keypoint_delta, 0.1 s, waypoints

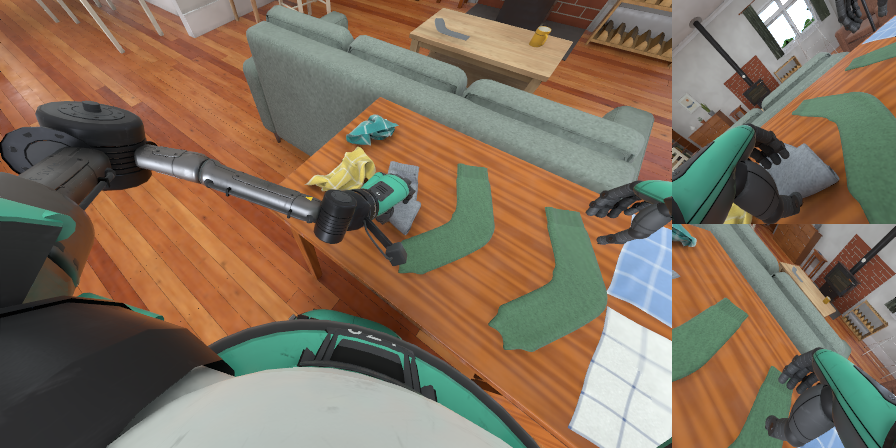R 480 382 194, 0 100 0, 26 0 97, 44, tips 15 17 125, 21 76 125, 4 76 126, -13 77 121, -27 79 109. L 119 436 269, 26 94 24, -67 35 -65, 46, tips 15 -17 124, 21 -77 125, 4 -77 125, -12 -78 122, -28 -80 109. Base. Head 15 55. Camera 1277, -3 88 47, 100 3 0

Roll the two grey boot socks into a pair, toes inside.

R499500501502500504501500495t500500500i500500501m500500500r500500500l500500500 L494532497519496515512490503t500500500i500500500m500500500r500500500l500499500 B500500500 E499500
